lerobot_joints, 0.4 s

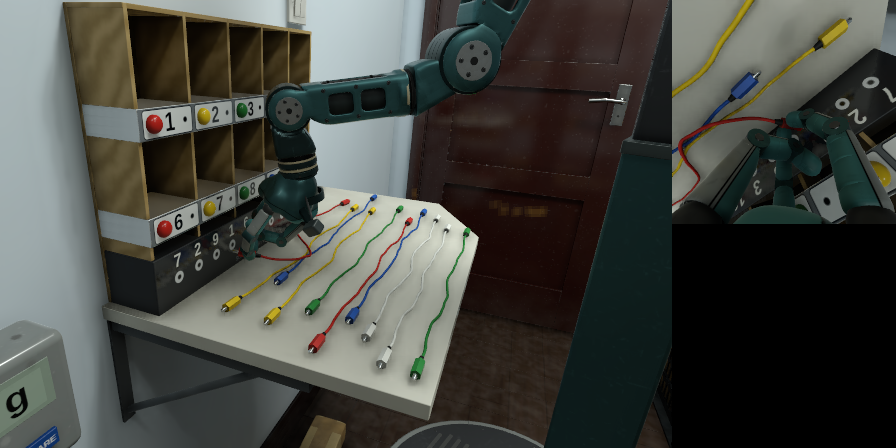R joints -48 16 65 -1 -91 9, 383 311 46, 41 29 -87, 65 57 50, 19, tips 0 29 106, 10 6 150, -10 6 149. Torso joints 819. Base. Camera -150 751 353, 60 -72 -35, -76 -65 4
{"j1.pos": -48.2, "j2.pos": 16.1, "j3.pos": 65.1, "j4.pos": -1.2, "j5.pos": -91.5, "j6.pos": 8.5, "grip.pos": 13, "thumb_x.pos": 0.0, "thumb_y.pos": 29.1, "thumb_z.pos": 105.9, "index_x.pos": 10.3, "index_y.pos": 5.9, "index_z.pos": 150.3, "middle_x.pos": -10.4, "middle_y.pos": 6.0, "middle_z.pos": 149.4, "t1.pos": 819.0, "forward.pos": 0.0, "left.pos": 0.0, "turn_left.pos": 0.0}

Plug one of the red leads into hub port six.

{"j1.pos": -44.1, "j2.pos": 15.3, "j3.pos": 68.8, "j4.pos": 1.4, "j5.pos": -97.8, "j6.pos": 25.3, "grip.pos": 12, "thumb_x.pos": 0.0, "thumb_y.pos": 29.1, "thumb_z.pos": 106.0, "index_x.pos": -10.3, "index_y.pos": -5.8, "index_z.pos": 135.7, "middle_x.pos": 9.2, "middle_y.pos": -5.7, "middle_z.pos": 134.9, "t1.pos": 819.0, "forward.pos": -0.2, "left.pos": 0.0, "turn_left.pos": 0.0}
